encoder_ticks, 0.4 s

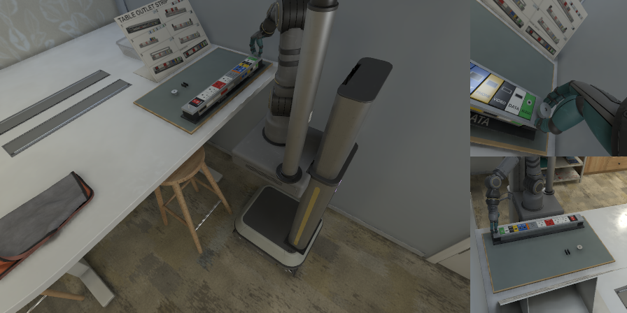R joints 64 0 11 115 33 38 -54, 363 -285 1080, 0 1 -100, 94 -34 0, 33, tips 13 19 104, 18 63 106, 4 64 106. Torso joints 585. Base. Camera -219 618 1607, 42 -48 -77, -80 -59 -6
2779,2046,2177,3357,2424,2478,1428,33,13,19,104,18,63,106,4,64,106,585,0,0,2048

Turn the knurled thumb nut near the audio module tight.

2775,2103,2169,3295,2402,2481,1441,28,13,19,104,17,59,105,3,60,105,585,0,0,2048
